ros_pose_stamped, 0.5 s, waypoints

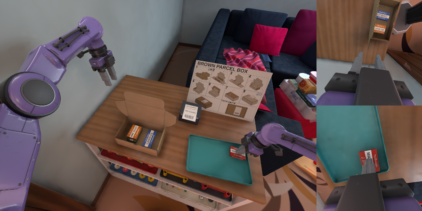R 419 -429 835, 7 20 -98, 93 -36 0, 0. L 661 191 1118, -9 -13 -99, -93 36 4, 38. Base. Head -2 48. Camera 129 -3 1529, 67 -3 -75, -4 -100 0
right_pose: {position: {x: 0.4185, y: -0.4293, z: 0.8345}, orientation: {x: -0.821, y: -0.561, z: -0.086, w: 0.061}}
right_gripper: {position: 0.0000}
left_pose: {position: {x: 0.6615, y: 0.1914, z: 1.1182}, orientation: {x: 0.564, y: -0.822, z: 0.029, w: 0.076}}
left_gripper: {position: 0.0376}
base: {forward: 0.0000, left: 0.0000, turn_left: 0.000}
head: {pan: -0.043, tilt: 0.841}

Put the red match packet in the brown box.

right_pose: {position: {x: 0.4131, y: -0.4284, z: 0.8572}, orientation: {x: -0.821, y: -0.561, z: -0.085, w: 0.061}}
right_gripper: {position: 0.0400}
left_pose: {position: {x: 0.6614, y: 0.1912, z: 1.1184}, orientation: {x: 0.564, y: -0.822, z: 0.029, w: 0.076}}
head: {pan: -0.045, tilt: 0.840}
